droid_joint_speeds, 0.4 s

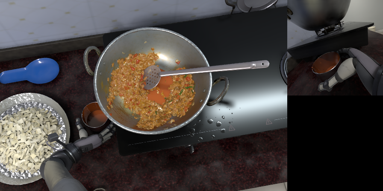R joints 95 10 2 60 97 77 40, 546 -423 55, 48 -79 -38, -85 -52 0, 81, tips 13 -18 99, 18 98 99, 3 98 101, -11 98 97. Torso joints 762. Camera 255 -291 1000, 21 -29 -93, -82 -58 -1

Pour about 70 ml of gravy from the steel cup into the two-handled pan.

[0.43, -0.14, 0.09, 0.50, 0.08, 0.19, 0.12, 0.00, 0.000, 0.000, 0.000, 0.000, 0.000, 0.000, 0.000, 0.000, 0.000, 0.000, 0.000, 0.000, 0.000]
